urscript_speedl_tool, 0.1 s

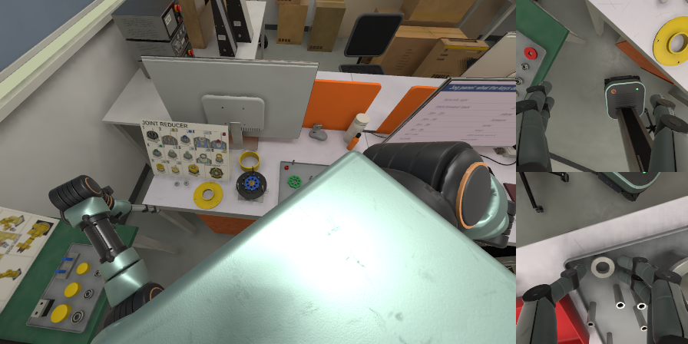R 357 864 277, 0 100 0, -95 0 33, 41, tips 0 -29 146, 12 28 147, -12 29 147. L -431 643 172, 0 100 0, 88 0 47, 126, tips 0 75 145, 12 -74 147, -12 -74 147. Base. Camera 886, 0 87 49, 100 0 0

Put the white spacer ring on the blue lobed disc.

speedl(in_tool([0.008, -0.001, 0.008, 0.00, 0.00, 0.00]), a=5) # right
rq_move(172) # right
set_thumb([0.000, 0.000, 0.000]) # right
set_index([0.000, 0.000, 0.000]) # right
set_middle([0.000, 0.000, 0.000]) # right
speedl(in_tool([0.000, 0.000, 0.000, 0.00, 0.00, 0.00]), a=5) # left
rq_move(0) # left
set_thumb([0.000, 0.000, 0.000]) # left
set_index([0.000, 0.000, 0.000]) # left
set_middle([0.000, 0.000, 0.000]) # left
set_base([0.000, 0.000, 0.00])
